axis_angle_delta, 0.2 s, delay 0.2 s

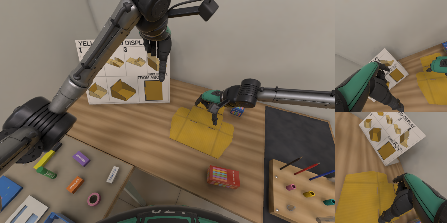R 476 -156 99, 2 1 -100, 86 51 2, 72, tips 15 -12 123, 15 106 124, 6 44 75, -10 40 66, -21 39 60. L 478 11 322, 0 0 -100, -100 6 0, 70, tips 15 11 123, 15 -104 124, 6 -44 74, -10 -40 66, -22 -39 59. Base. Head 0 49. Camera 95 -3 575, 63 0 -78, 0 -100 0

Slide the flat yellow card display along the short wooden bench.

right position: 0.0 0.2 -2.9; rotation: -0.70 -0.70 0.14 0.7; thumb: 0.0 0.0 0.0; index: 0.0 0.0 0.0; middle: 0.0 0.0 0.0; ring: 0.0 0.0 0.0; little: 0.0 0.0 0.0
left position: -4.8 6.7 -7.6; rotation: -0.02 0.00 -1.00 16.6; gripper: 5.8; thumb: 0.0 -0.8 0.1; index: 0.0 0.9 0.1; middle: 0.0 0.0 0.0; ring: 0.0 0.0 0.0; little: 0.0 0.0 0.0
base: 0.0 0.0 0.0
